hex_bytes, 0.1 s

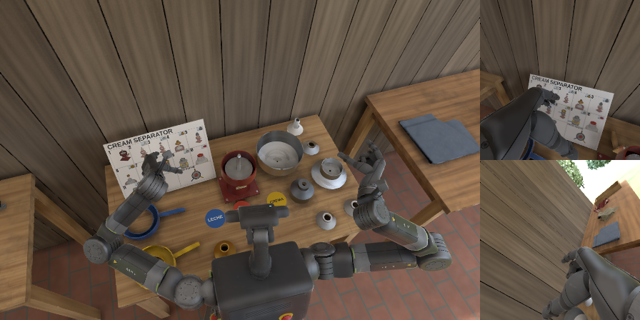R 373 791 552, -45 9 89, 89 1 45, 67, tips 15 -10 124, 15 100 125, 7 44 75, -10 40 67, -21 39 60. L -249 959 600, 38 77 51, 80 0 -60, 96, tips 15 12 123, 21 -106 124, 4 -106 125, -13 -107 122, -28 -104 102. Base. Camera 2040, 1 84 54, 100 -1 0

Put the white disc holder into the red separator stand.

79486D8918147D37F07AB8018357FA8007E17FF800800800800800800800800800800800800800800800000800800800800800800800800800800800800800800800800800800
